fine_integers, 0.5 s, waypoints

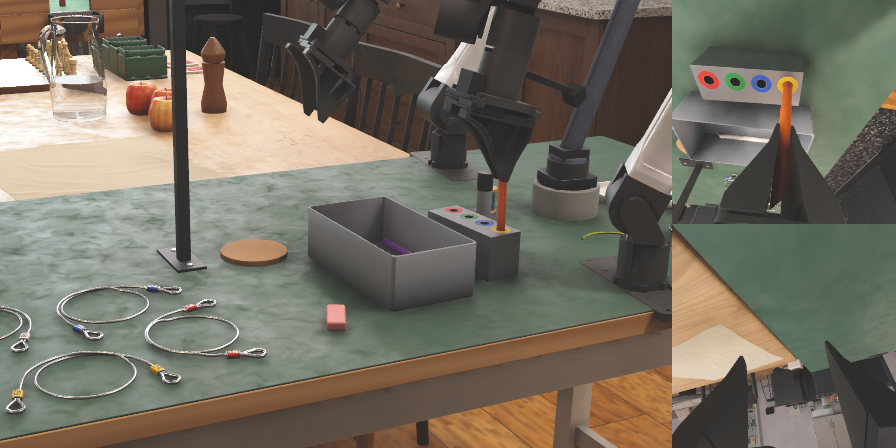R 303 -296 108, 63 5 -78, 0 100 6, 75. L 222 218 137, 26 3 -96, -10 99 0, 10. Camera 858 1437 505, -31 -90 -31, -95 32 2
30343,-29594,10836,285,24613,799,7500,22167,21789,13692,-1431,28727,264,976

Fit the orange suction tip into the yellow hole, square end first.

30343,-29591,10835,283,24614,800,7500,21965,21892,10456,-1530,28488,73,0
